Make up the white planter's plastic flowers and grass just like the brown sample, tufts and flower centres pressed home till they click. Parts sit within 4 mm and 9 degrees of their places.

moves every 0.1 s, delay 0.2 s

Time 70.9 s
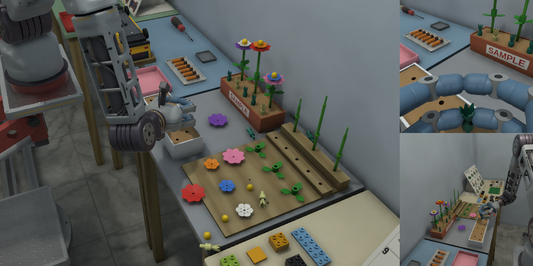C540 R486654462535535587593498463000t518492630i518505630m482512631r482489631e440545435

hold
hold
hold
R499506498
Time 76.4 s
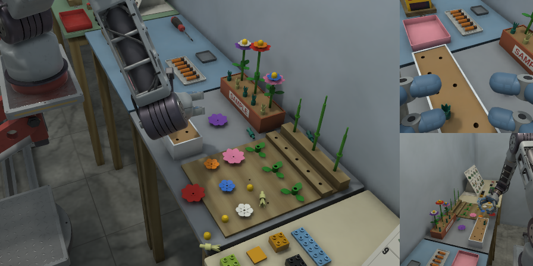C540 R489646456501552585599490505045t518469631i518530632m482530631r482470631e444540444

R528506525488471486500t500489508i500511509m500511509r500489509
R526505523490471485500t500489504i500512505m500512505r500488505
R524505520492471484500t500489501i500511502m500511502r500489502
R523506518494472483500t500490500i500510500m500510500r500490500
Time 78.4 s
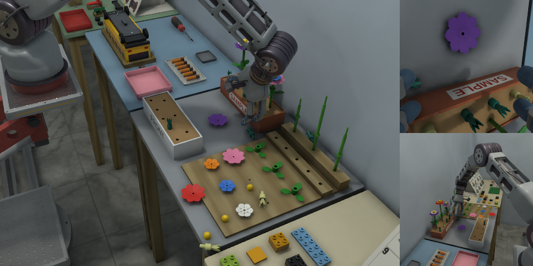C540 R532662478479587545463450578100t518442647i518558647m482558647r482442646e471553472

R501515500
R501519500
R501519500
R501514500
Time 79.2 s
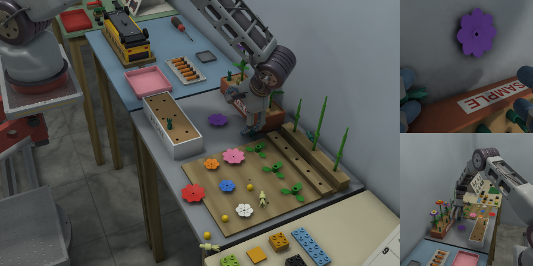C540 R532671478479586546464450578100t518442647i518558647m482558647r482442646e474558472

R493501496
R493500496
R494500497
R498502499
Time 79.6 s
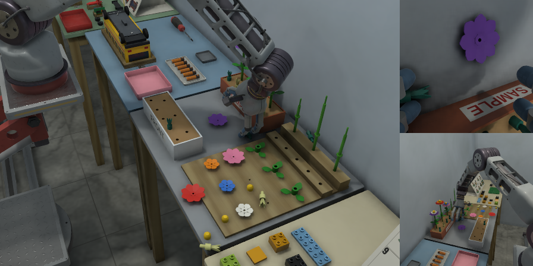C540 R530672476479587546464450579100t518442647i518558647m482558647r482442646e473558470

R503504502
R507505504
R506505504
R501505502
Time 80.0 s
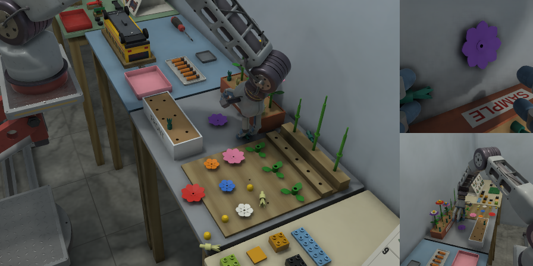C540 R529672476479587545464450579099t519443647i518558647m482558647r482442646e473558470

R495504499
R492504497t499497499r500498500
R491504496t500496499
R491504495r500497500
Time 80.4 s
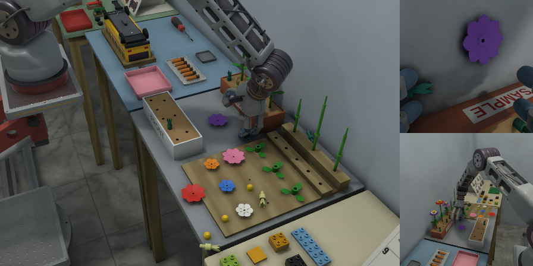C540 R530673476479587544463451579098t518444647i518558647m482558647r482444646e473558471

R490504495t501495500
R490504495t501495500r500496500
R490504495t501494500r500495500
R490504495
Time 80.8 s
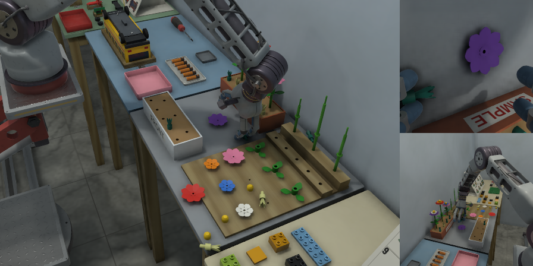C540 R527673474480587545463451579098t518444647i518558647m482558647r482444647e472556469

R490504496t501494499r500495500
R493503497t501494499
R496501498t501494499r500495500
R498494500
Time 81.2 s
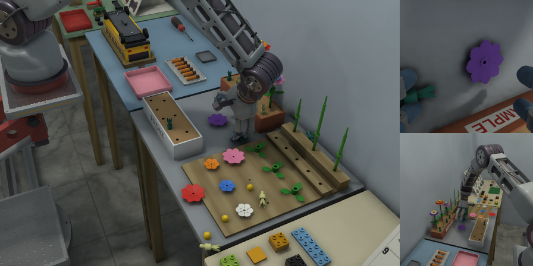C540 R524673472480587544463451579100t518443647i518558647m482558647r482443647e470554468

R499486501
R501481501t500502501r500500499
R501482500t499504501r500503500
R500489500
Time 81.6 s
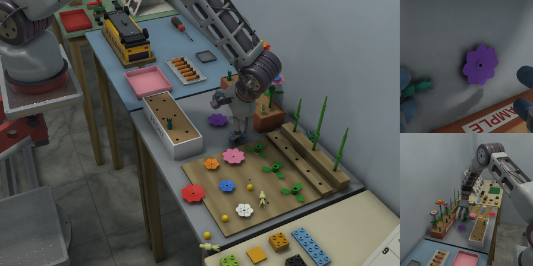C540 R523670472479587545463450579104t519438646i518558647m482558647r482439647e469552468

R500496500r500502500
Rt500501500
hold
R499500500500501500500t500501500i500499500m500498500r500501500
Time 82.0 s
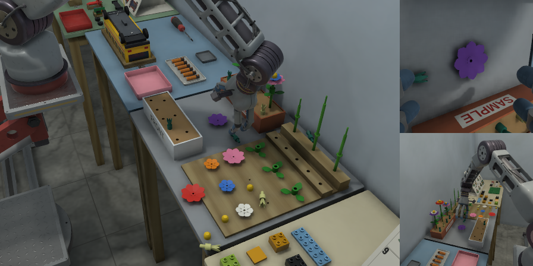C540 R523665472479587545464450579101t518441647i518558647m482558647r482442647e468550469

R499501500498506499500t500504500i500495500m500495500r500505500
R499502499496512499500t500507500i500492500m500491500r500508500
R499503499494519498500t500510500i500489500m500489500r500510500
R498504499492524498500t500509500i500489499m500488498r500511499
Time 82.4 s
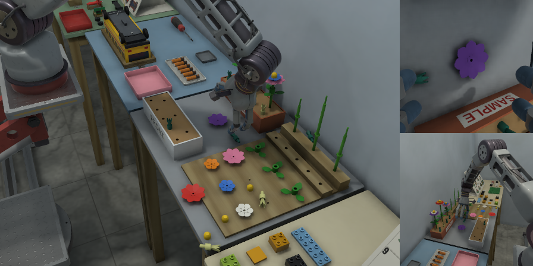C540 R523665472482588545468452581096t518444647i518556647m482555647r482444647e467549469

R498503500491526499500t500507500i500488494m500488493r500512494
R498504500491526500500t500505499i500489489m500489488r500512489
R499504500491527500500t500505496i500489486m500490486r500511486
R499504500491527501500t500507492i500490489m500490490r500510489
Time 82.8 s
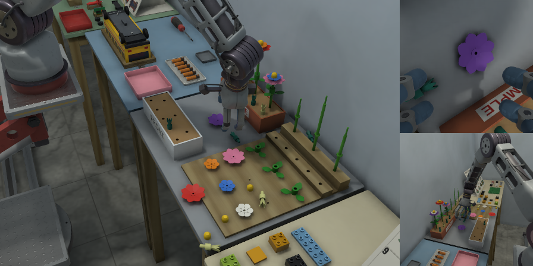C540 R523667472498592538498462592071t518454647i518541644m482540643r482459643e463542471

R500504500491527502500t500508490i500490494m500490495r500510494
R501504499491527503500t500509488i500490498m500489499r500510498
R501504499491527504500t500510491i500490499m500493499r500510499
R501504499492526505500t500508495i500495500m500495500r500505500
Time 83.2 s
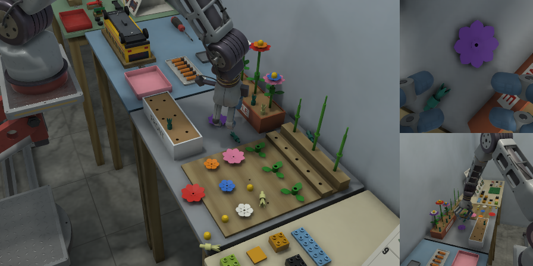C540 R523669471509597524535474590049t518464638i518528631m482528631r482472631e459536475

R502504499493526505500t500507498i500495500m500496500r500505500
R502504499493527506500t500505500
R502504499493527507500t500505500
R502504499494526507500t500506500
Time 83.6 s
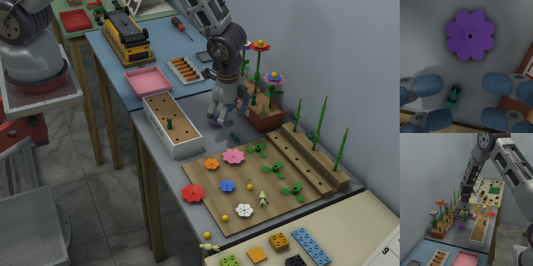C540 R524670471509599510568487572031t518474631i518521631m482521631r482479631e460535479

R502503498496521506500t500504499i500495498m500495498r500505498
R502502498497515504500t500501500i500500499m500499500r500501500
R501501499499508503500
R500500500500503501500t500501501i500502501m500502501r500498501
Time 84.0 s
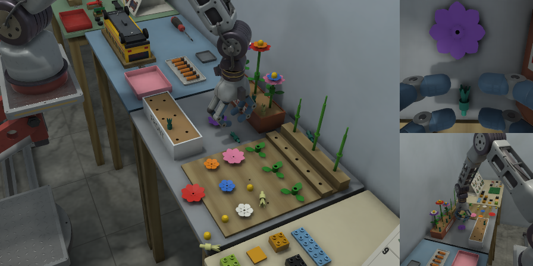C540 R524672470501600501589498546021t518480630i518517630m482517630r482483630e462537482

R500500500t500502500
hold
R500501500r500499500
R500507499
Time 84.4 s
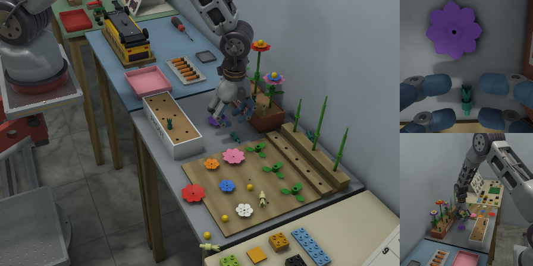C540 R524672470500600500591500541022t518480631i518519630m482518631r482482631e463538483

R500514498
R501520497
R501522498
R500520499
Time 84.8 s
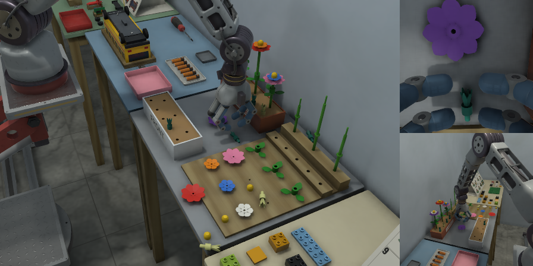C540 R525676469500600501591500541022t518481630i518519631m482519631r482481631e465540482

R499514500
R500507500
R500503500
hold
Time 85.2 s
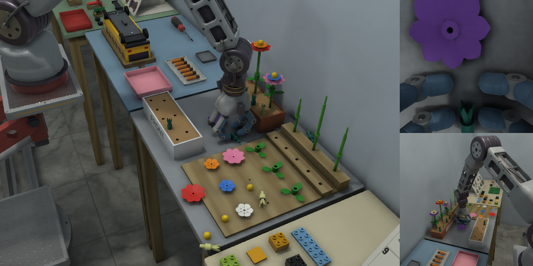C540 R525683469500600501591500541022t518481630i518519631m482519631r482481631e468545481

hold
Rt500502500i500498500m500498500r500502500
Rt500505500i500495500m500495500r500505500
hold
Rt500504500i500495500m500495500r500505500
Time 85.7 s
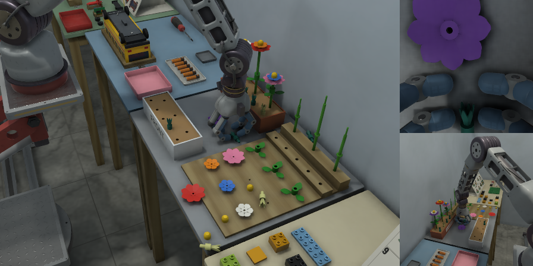C540 R525684469500600501591500541018t518483630i518517631m482517631r482483631e469546481

Rt500503500i500495500m500495500r500505500
Rt500503500i500495500m500495500r500505500
Rt500503500i500495500m500495500r500505500
Rt500504500i500495500m500500499r500500499
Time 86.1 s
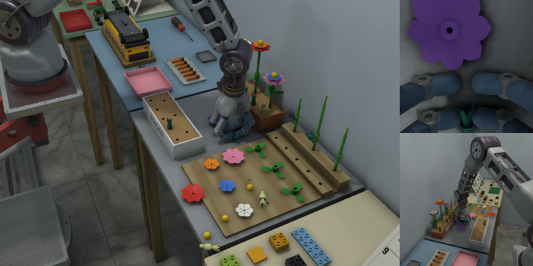C540 R525684469500600501591500541009t518487631i518512631m482512631r482488631e469546481

Rt500504500i500495500m500500499r500500499
Rt500504500i500495500
Rt500504500i500497500
Rt500499500i500499500
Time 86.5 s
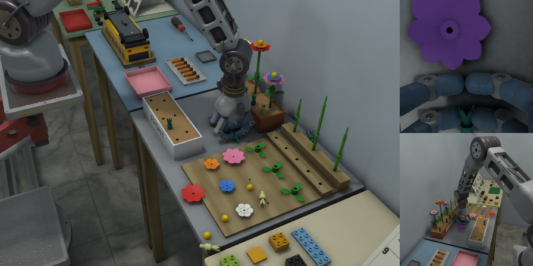C540 R525684469500600500591500541000t518492631i518507631m482512631r482488631e468546481

R500499500t500501498i500497497m500497498r500504498
R500493500
R500486500t500503498i500495497m500495498r500505498
R500483500t500502499i500497499m500496499r500503499
R500485500i500497499r500503499
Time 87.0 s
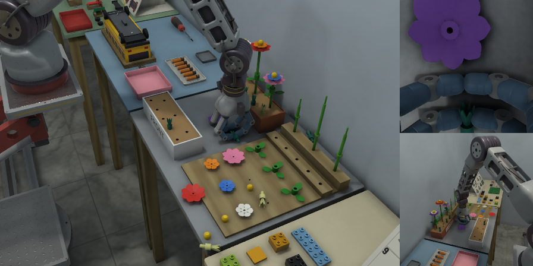C540 R525683469500600501591500541000t518492630i518505630m482511630r482489630e468545481

R500491500m500497499
hold
hold
hold
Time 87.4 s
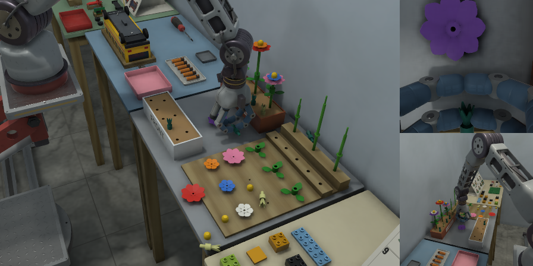C540 R525677469500600500591500541000t518492630i518505630m482511630r482489631e465541482

R494490501503494502500
R487477502507487504500
R480460501512478508500
R474449501516471512500
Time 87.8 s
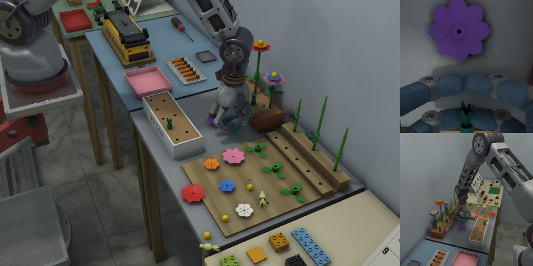C540 R523674469498600503588500547000t518492630i518505630m482511630r482489631e465540481

R470438500517465516500
R470435499517461520500
R472441494514460523500t500501499
R475452489510459525500
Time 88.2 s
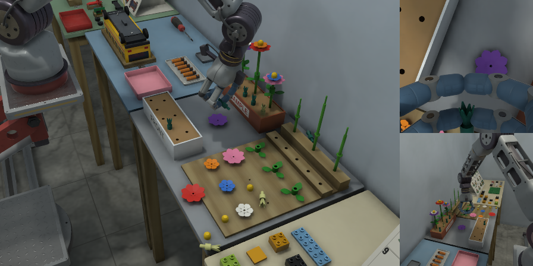C540 R511651470475595518560500580000t518492630i518505630m482511630r482489631e457532479

R477469484506459526500
R479484480502459526500
R477496483498458526500
R474503489494458525500
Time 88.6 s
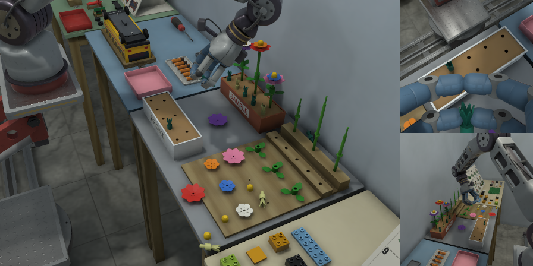C540 R499633464437578503505500600000t518492630i518505630m482511630r482489631e459534481

R468508498490459525500
R463511507486460524500
R462517516483460522500
R466524520480461520500i500498498
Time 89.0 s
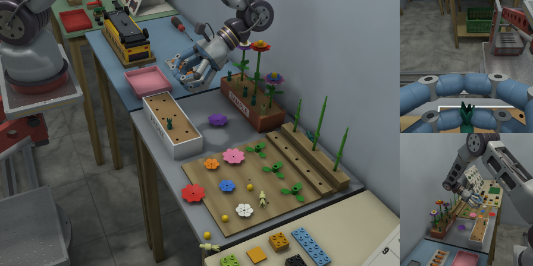C540 R485634460427545449443500582000t518492630i518505630m482511630r482489631e465538496

R477536520480465516500
R490544518483472511500
R497539513488481507500i500498499
R499527509492488504500
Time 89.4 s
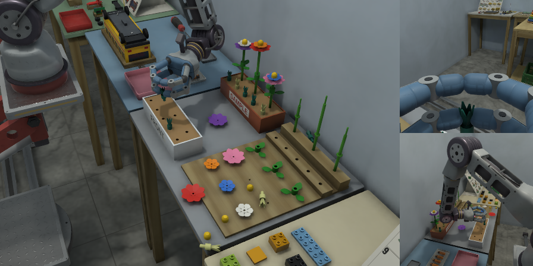C540 R476645466452514413412500548000t518492630i518505630m482511630r482489631e470545512

R500513504
R501504501499498500500
hold
hold
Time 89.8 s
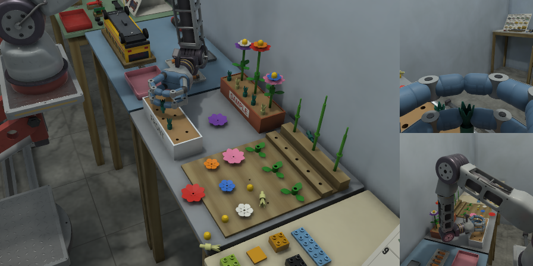C540 R476654469466502406406499534000t518492630i518505630m482511630r482489631e477560523

hold
R500506500499501500500
R500511499
R500511498499500500500
R498507497
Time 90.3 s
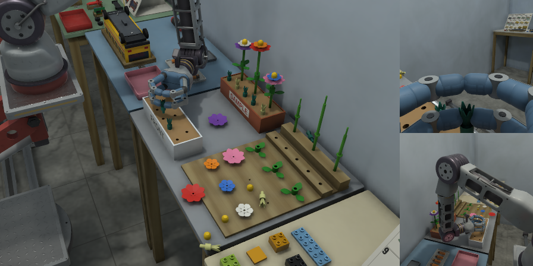C540 R476655469466502406406500534000t518492630i518505630m482511630r482489631e477561523

R499506496
R499505497
R500505499
R500504502
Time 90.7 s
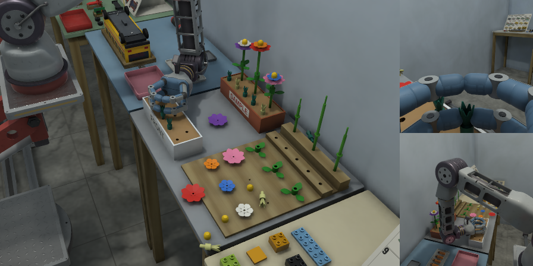C540 R476659468466501406406500534000t518492630i518505630m482511630r482489631e479565523

hold
hold
R501500500
hold
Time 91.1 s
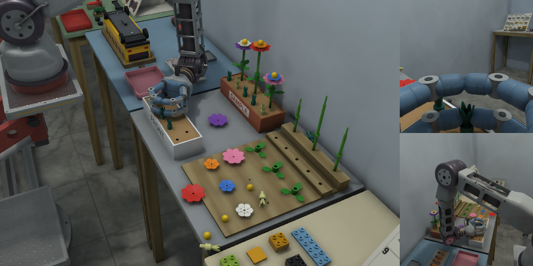C540 R476660468466501406406500534000t518492630i518505630m482511630r482489631e479566523

hold
hold
R500503500
R500505500
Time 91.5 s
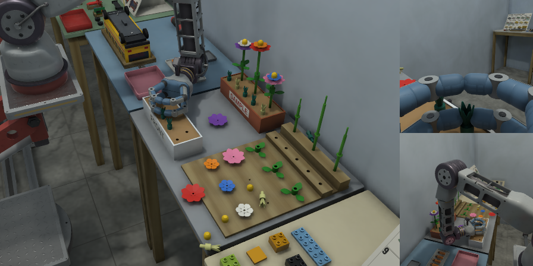C540 R476660468466501406406500534000t518492630i518505630m482511630r482489631e480566523

R500506500
R500506500
R500505500
hold
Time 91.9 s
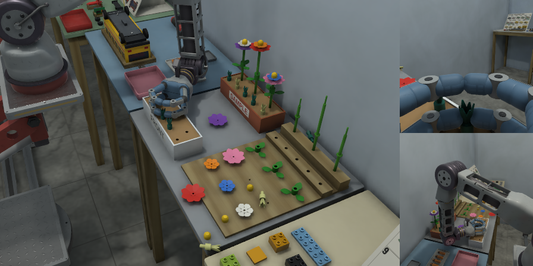C540 R476662468466501406406500534000t518492630i518505630m482511630r482489630e480568523

hold
R500504500
R500505500
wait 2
R500502500
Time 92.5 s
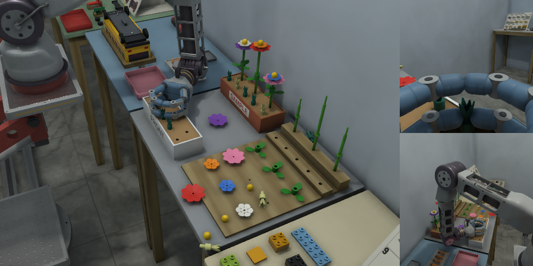C540 R476662468466501406406500534000t518492630i518505630m482511631r482489631e480568523

R500500500t500499500i500501500m500498499r500501499
Rt500494500i500508500m500503499r500497499
Rt500491501i500512501m500505500r500495500
R500501500m500506500r500495500
Rm500505500r500496500
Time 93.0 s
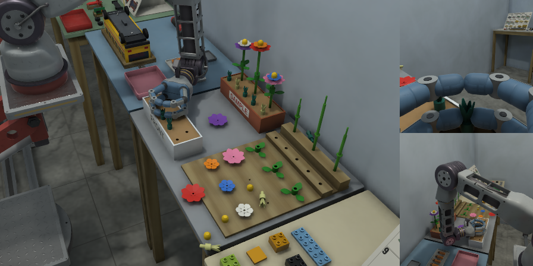C540 R476662468466502406406500534004t518489630i518508630m482512630r482487630e480568523

Rt500499500m500502500r500498500
R500499501
R503496508
R505491515
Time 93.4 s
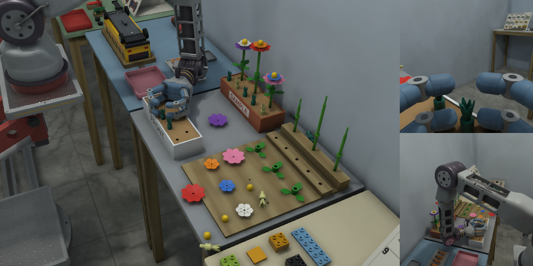C540 R476662468466501406406500534018t518483631i518517631m482518630r482483630e480568523

R505483517
R499476512501504499500
R483470502504514497500
R467468493506524496500
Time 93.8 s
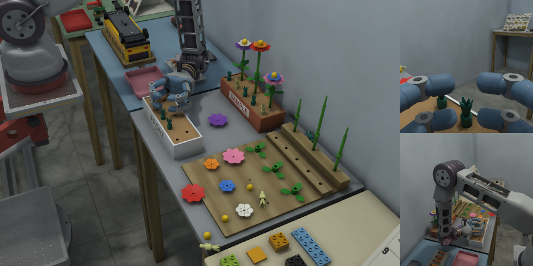C540 R477658473466501406406500534018t518483631i518517631m482517630r482483630e478565526

R460472486505536496500
R464480483503544497500
R481489479502548498500
R499496477502548498500
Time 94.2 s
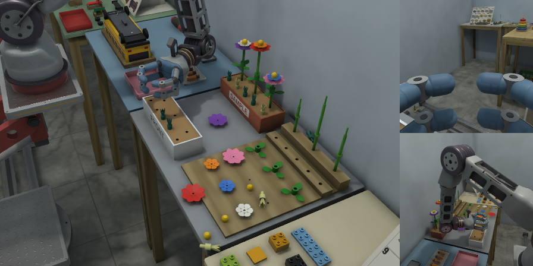C540 R465646472438510422422501562018t518483631i518517631m482517630r482483630e473551515

R515502477501548497500
R523504482501548495500
R532507494500547492500
R538508506498547490500
